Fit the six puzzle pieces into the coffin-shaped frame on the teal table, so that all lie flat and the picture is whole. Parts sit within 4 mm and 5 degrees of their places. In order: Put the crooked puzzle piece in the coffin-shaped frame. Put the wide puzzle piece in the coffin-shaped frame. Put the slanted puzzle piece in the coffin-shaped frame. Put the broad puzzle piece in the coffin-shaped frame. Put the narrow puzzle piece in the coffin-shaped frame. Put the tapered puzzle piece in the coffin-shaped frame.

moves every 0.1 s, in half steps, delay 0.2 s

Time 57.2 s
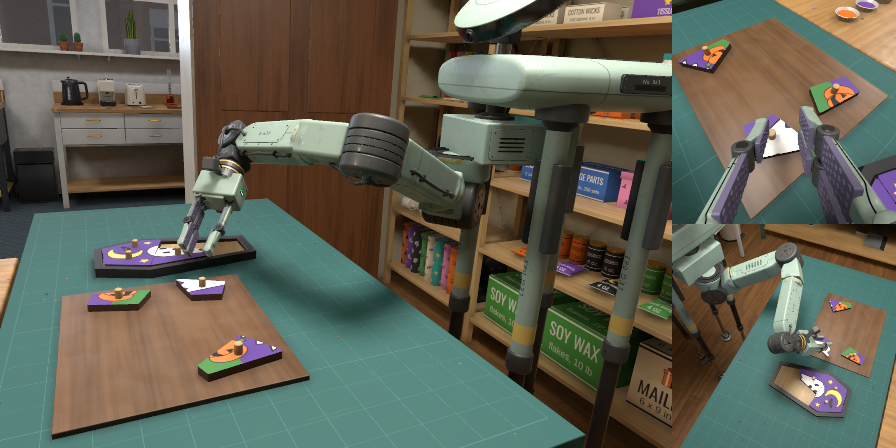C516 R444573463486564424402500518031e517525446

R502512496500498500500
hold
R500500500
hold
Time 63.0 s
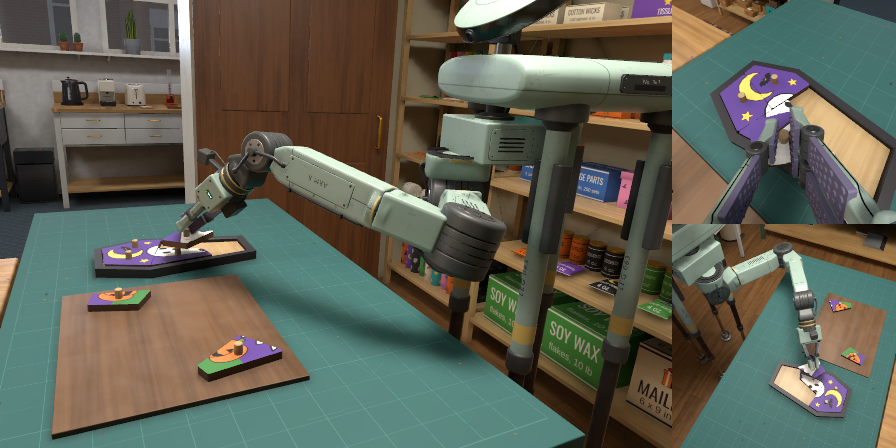C516 R430570492435564541553500585011e546555425

R487502522500538500500
R487500522500540500500
R487500522500538500500
R486500523501538502500
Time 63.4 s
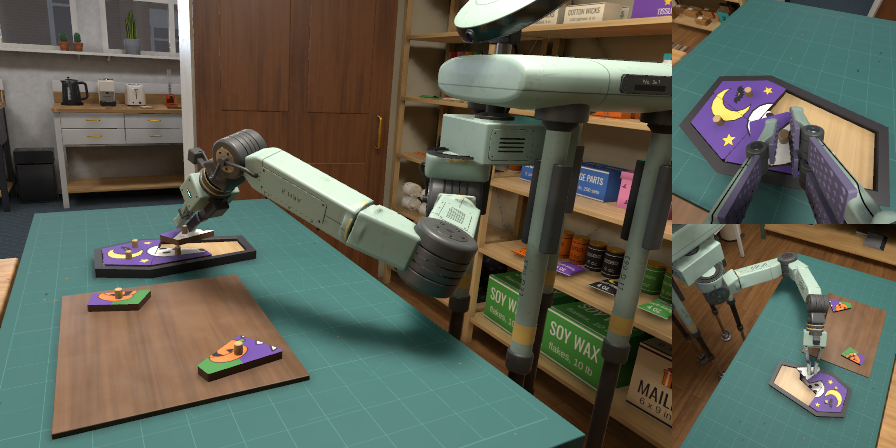C516 R427570496450564558575500566011e535562428

R486500523498540501500
R487500522498540501500
R488500523500540500500
R487500522500538500500
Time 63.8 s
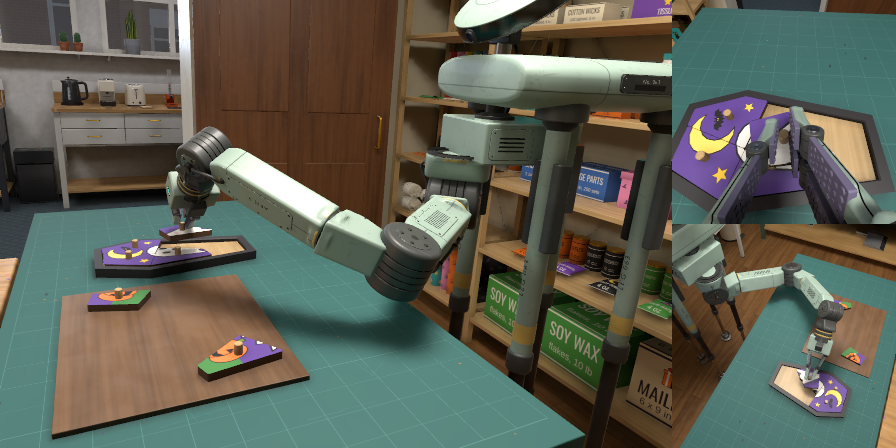C516 R425570501469564570591500541011e522564434

R486500523500538500500
R486500523500536500500
R489506520500532500500
R490510516498526501500
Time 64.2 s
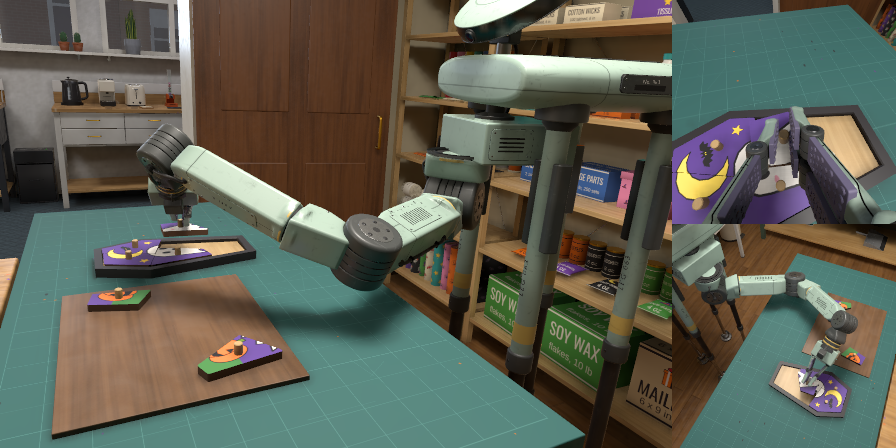C516 R422570506490564577599500513011e509563443

R494514511498518501500
R497514505500508500500
R498510501500502500500
R500504500
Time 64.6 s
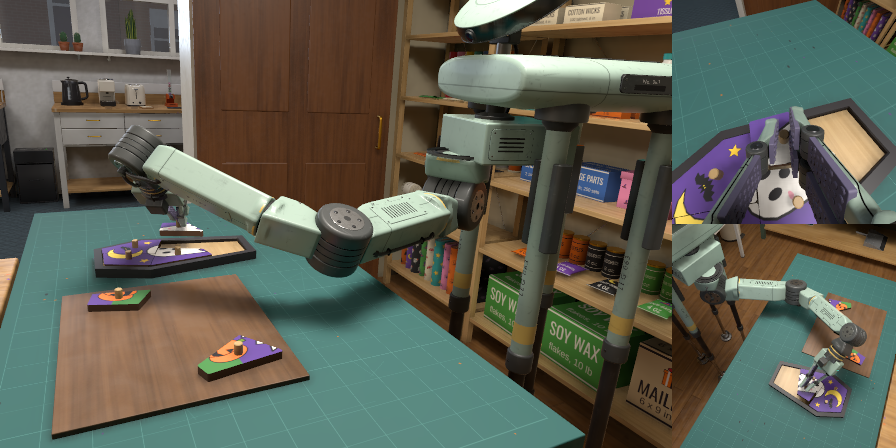C516 R420572509503564577600500496011e503562448

hold
hold
hold
R500504500
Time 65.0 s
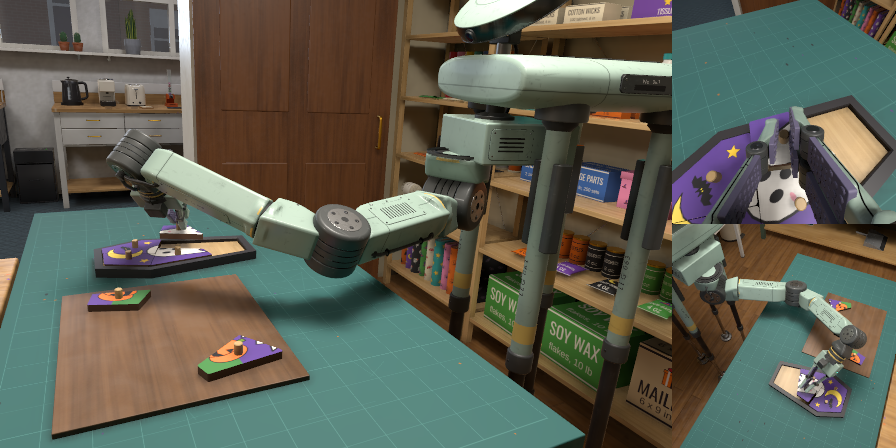C516 R420573509503564577600500495011e503563448

R498508501
R498512501
R500512500
R500512500
R500512500
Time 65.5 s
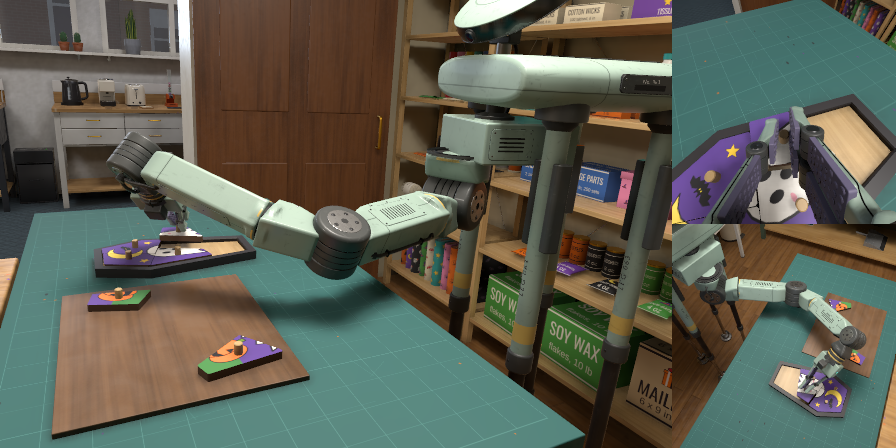C516 R420575509503564577600500495011e503564448

R500512500
R500512500
R499510498
R496510498
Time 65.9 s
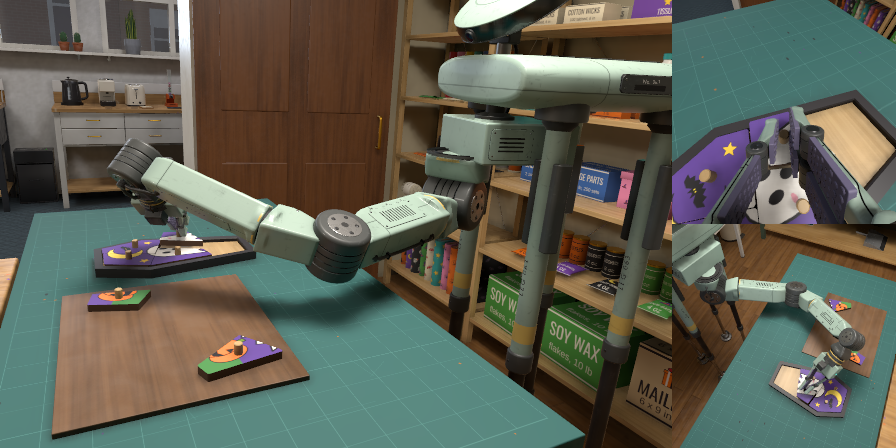C516 R420578509503564577600500495011e503565448

R496510498
R496508498
R496508498
R499506498
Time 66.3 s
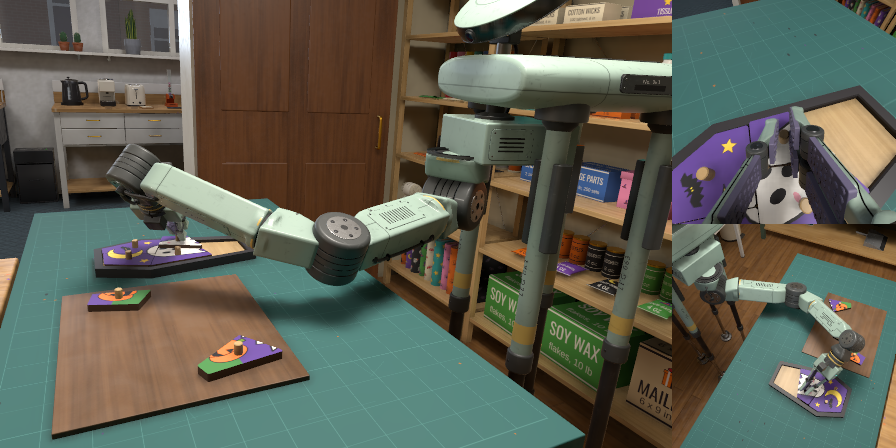C516 R419580509503564577600500495011e503566449

R500504500
hold
hold
R500500500500500497520
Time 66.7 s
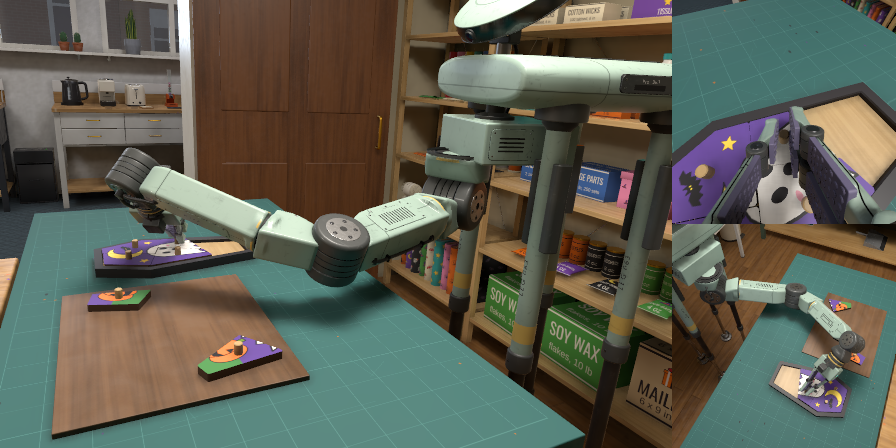C516 R419581509503564577600500495011e503567449

hold
R500500500500500500500
hold
hold
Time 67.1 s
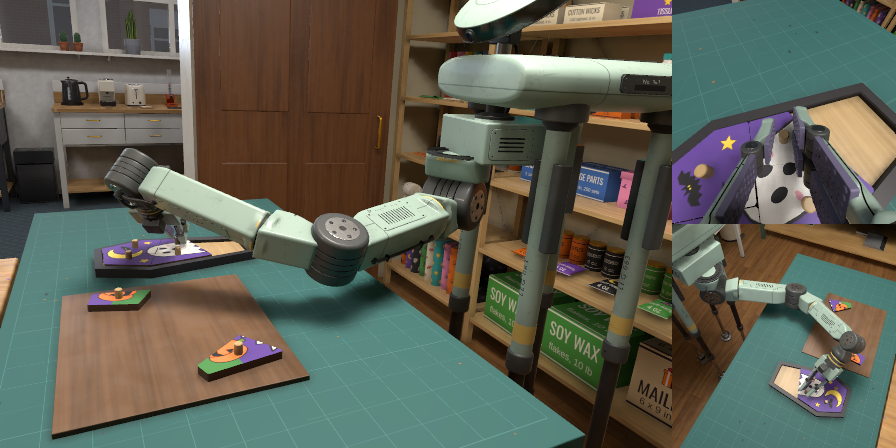C516 R419581509504564577600499495026e503567449

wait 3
R500488500
R500476500
R500466494500496500500
R499462487500490500500
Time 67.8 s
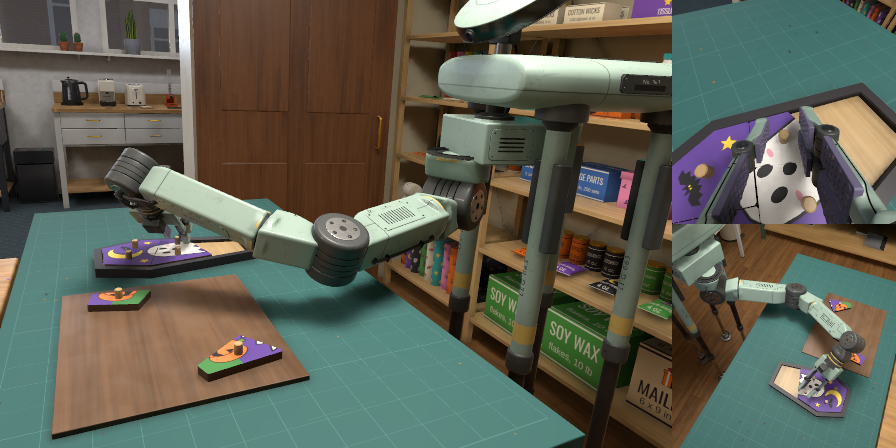C516 R419580509504564577600500495031e502565449

R501468473500482500500
R500478460500474500500
R499490453500468500500
R498498449500464500500
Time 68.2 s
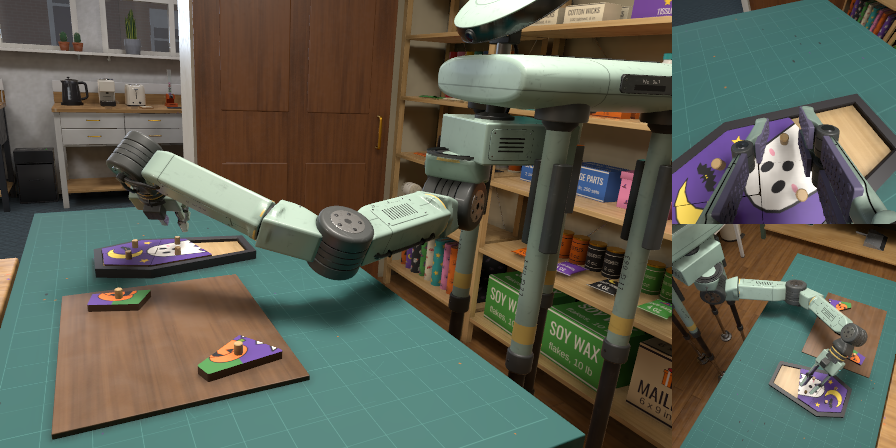C516 R419573505496564577600500505031e507563445

R498500449500462500500
R498500446500462500500
R500500448501462502500
R500502448501462502500
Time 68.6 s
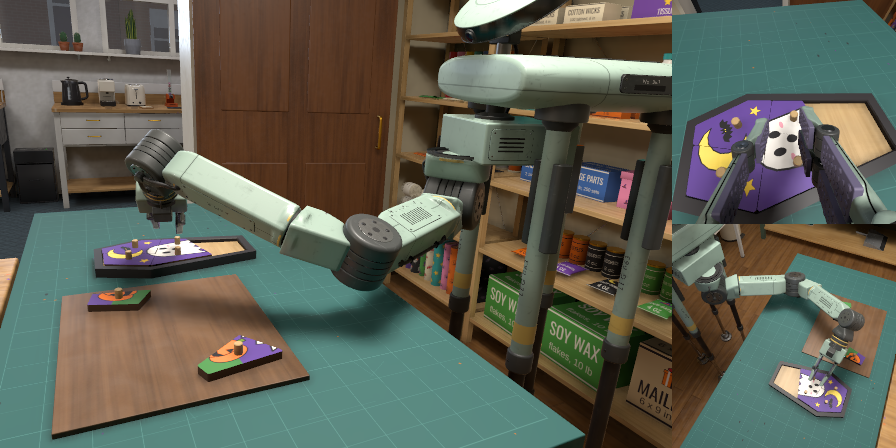C516 R418572494476564573595500532031e518564436

R500502448500462500500
R498500449500462500500
R498498449500462500500
R498500449500464500500
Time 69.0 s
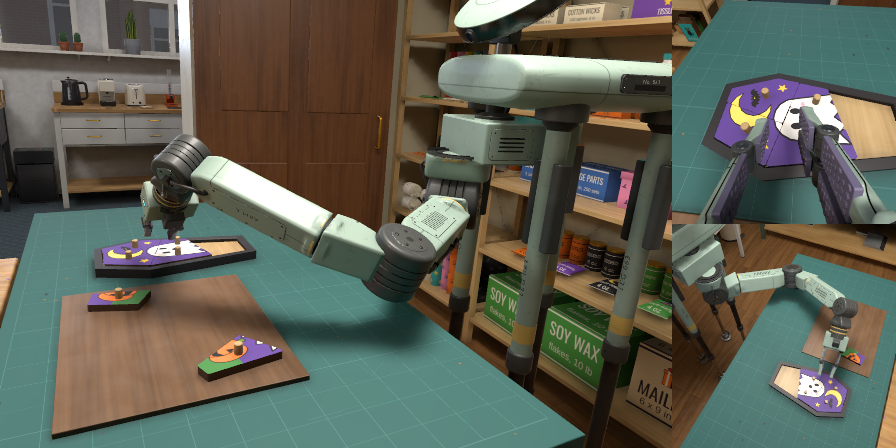C516 R418572482456564563582500557031e530564430

R500500448500464500500
R498500449500464500500
R498500449500462500500
R498500449500462500500
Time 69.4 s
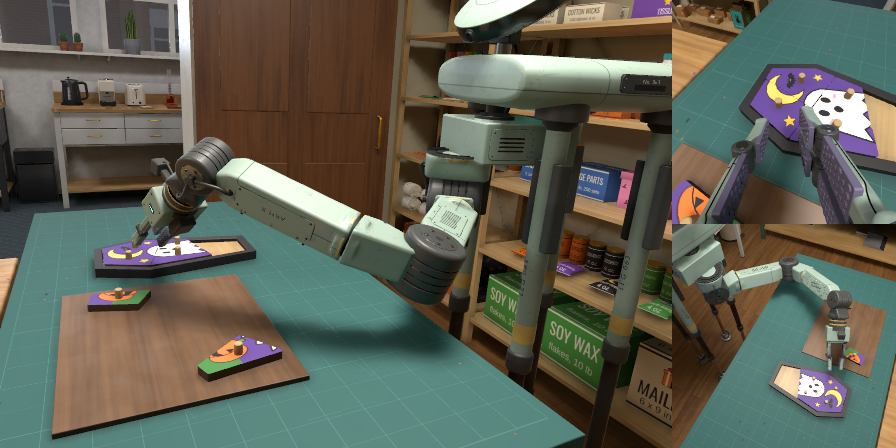C516 R418572471441564549564500577031e539562427

R498500449500462500500
R498500449499462498500
R498500449499462498500
R498500452498464501500
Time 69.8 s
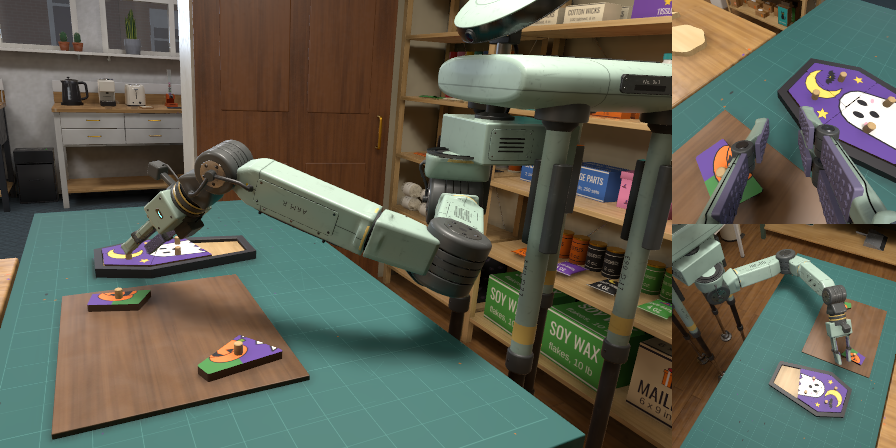C516 R417572460430564531539499592031e546557425

R496500450498462501500
R498502452500464500500
R499508459500470500500
R498516467500476500500
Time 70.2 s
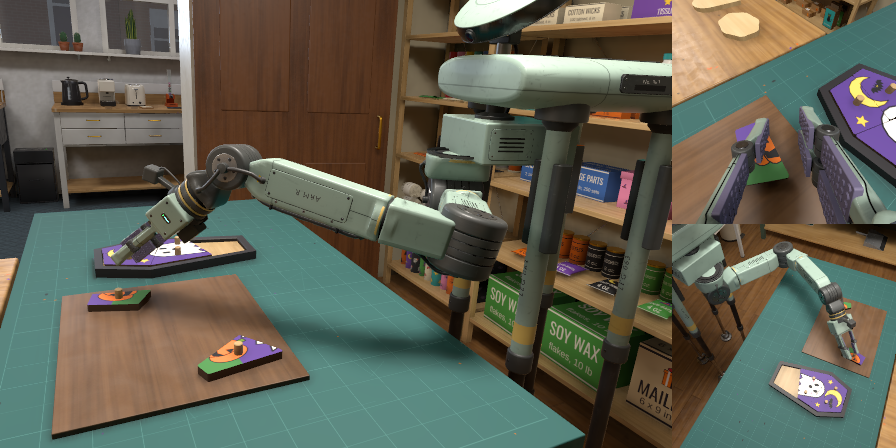C516 R416572450424564510513500599031e550550425

R499518480500484500500
R499518490500492500500
R500512497
hold
